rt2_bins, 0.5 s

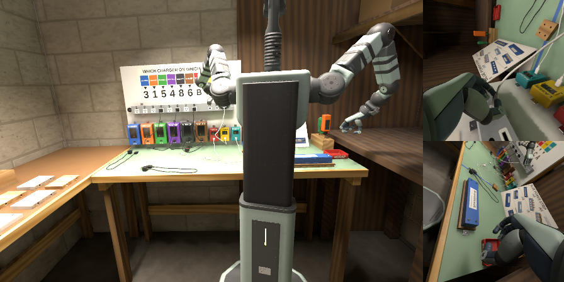R 333 -379 173, 0 0 -100, 42 91 0, 14, tips 14 21 90, 14 58 91, 5 37 62, -9 33 55. L 561 335 281, 59 15 -79, -25 97 0, 3, tips 15 -26 91, 15 -48 92, 6 -36 62, -8 -33 55. Base. Camera -885 -40 447, 92 31 -25, 30 -95 -5

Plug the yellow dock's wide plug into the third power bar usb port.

0 127 127 128 128 128 128 210 128 128 128 128 128 128 128 128 128 128 128 128 134 130 129 128 128 128 254 131 111 115 132 142 115 128 128 125 128 128 126 128 128 128
